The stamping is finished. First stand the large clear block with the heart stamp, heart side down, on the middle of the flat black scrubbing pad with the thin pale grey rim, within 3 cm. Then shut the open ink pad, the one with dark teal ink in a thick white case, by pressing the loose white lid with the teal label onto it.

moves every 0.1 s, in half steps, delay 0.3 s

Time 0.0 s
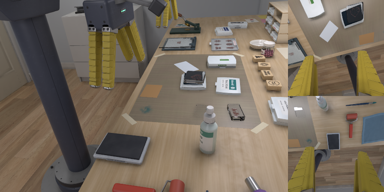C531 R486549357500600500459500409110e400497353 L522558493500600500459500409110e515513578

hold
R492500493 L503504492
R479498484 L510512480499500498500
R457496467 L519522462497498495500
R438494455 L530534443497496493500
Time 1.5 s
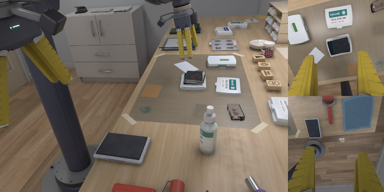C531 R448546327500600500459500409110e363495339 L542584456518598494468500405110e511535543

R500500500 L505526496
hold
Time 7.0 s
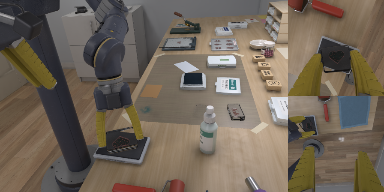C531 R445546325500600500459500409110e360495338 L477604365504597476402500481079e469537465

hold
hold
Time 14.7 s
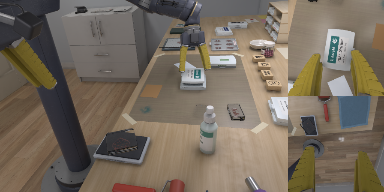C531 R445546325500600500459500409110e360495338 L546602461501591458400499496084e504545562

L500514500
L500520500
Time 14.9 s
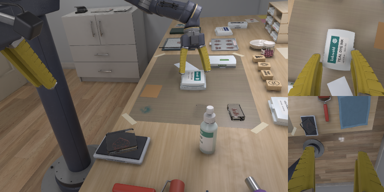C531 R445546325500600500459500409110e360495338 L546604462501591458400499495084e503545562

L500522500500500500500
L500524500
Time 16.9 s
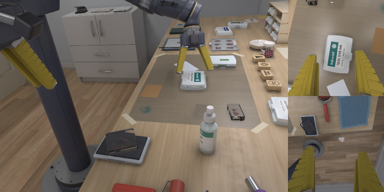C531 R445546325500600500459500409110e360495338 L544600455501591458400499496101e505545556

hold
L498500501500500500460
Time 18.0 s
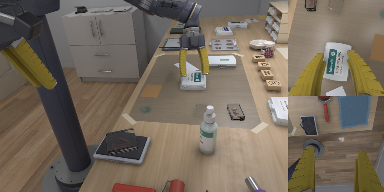C531 R445546325500600500459500409110e360495338 L543600451501591458400499496056e505545554

L500516500
L500518500
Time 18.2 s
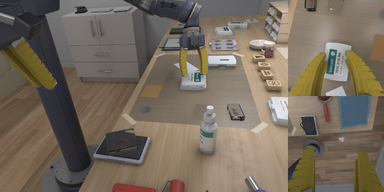C531 R445546325500600500459500409110e360495338 L543600451501591458400499496055e505545554

L500520500
L498526501
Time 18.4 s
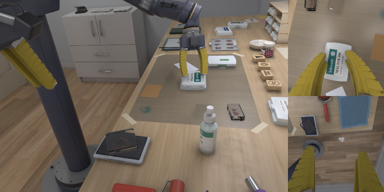C531 R445546325500600500459500409110e360495338 L544601451501591458400499496055e505545553

L498534501501500502500
L498540501
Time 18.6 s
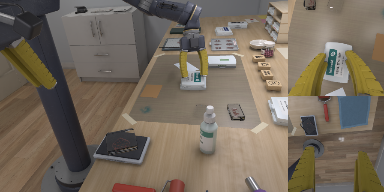C531 R445546325500600500459500409110e360495338 L544602451501591458400499496055e504546553

L498546501
hold
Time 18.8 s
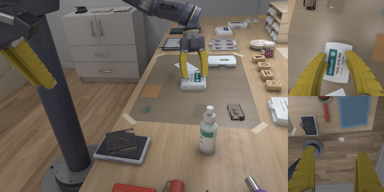C531 R445545325500600500459500409110e360495338 L544603451501591458400499496055e504546553

hold
L499532503
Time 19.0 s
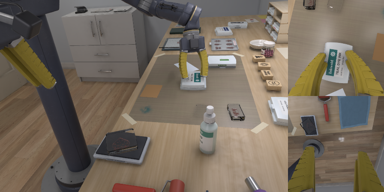C531 R445545325500600500459500409110e360495338 L544603451501591458400499496056e504546553

L499516503498500501540
L498492501498500501540
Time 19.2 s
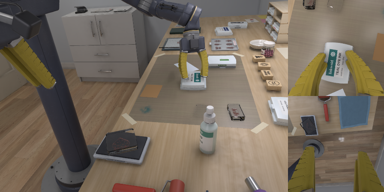C531 R445545325500600500459500409110e360495338 L544603451501591458400499496056e504546553

L496464502500500500540
L491432504498500501540
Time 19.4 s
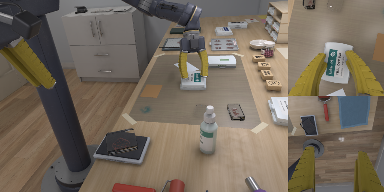C531 R445546325500600500459500409110e360495338 L544603451501591458400499496056e504546553

L486418511498500501540
L477430518500500500534
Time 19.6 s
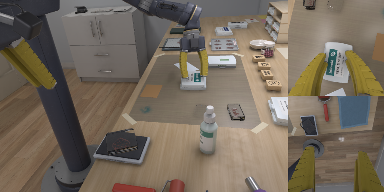C531 R445546325500600500459500409110e360495338 L543601451501591458400499496055e505544554

L470446521
L476464519e502490523
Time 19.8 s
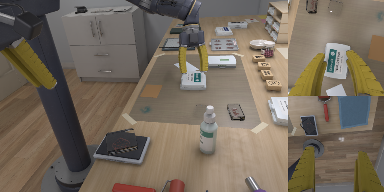C531 R445546325500600500459500409110e360495338 L542593452501591458400499496072e507540557

L485478514
L489490505
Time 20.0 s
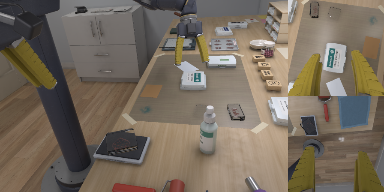C531 R445546325500600500459500409110e360495338 L539586454501591458400499496098e508538560

hold
hold
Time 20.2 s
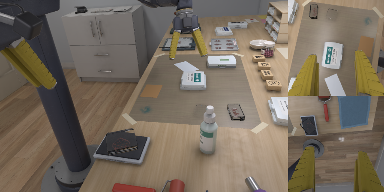C531 R445546325500600500459500409110e360495338 L537583456501591458400499496100e508537562

hold
hold
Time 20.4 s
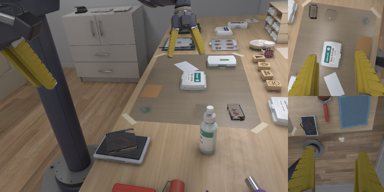C531 R445546325500600500459500409110e360495338 L536582456501591458400499496100e508537563

hold
hold
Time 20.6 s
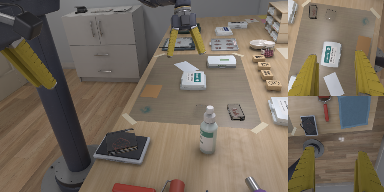C531 R445546325500600500459500409110e360495338 L536582456501591458400499496100e508537563

hold
hold
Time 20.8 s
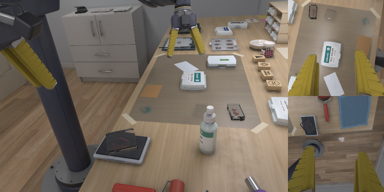C531 R445546325500600500459500409110e360495338 L536582456501591458400499496100e508537563

hold
hold
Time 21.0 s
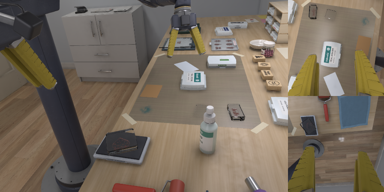C531 R445546325500600500459500409110e360495338 L536582456501591458400499496100e508537563

hold
hold
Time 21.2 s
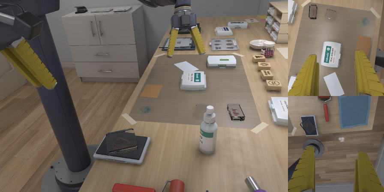C531 R445546325500600500459500409110e360495338 L536582456501591458400499496100e508537563

done
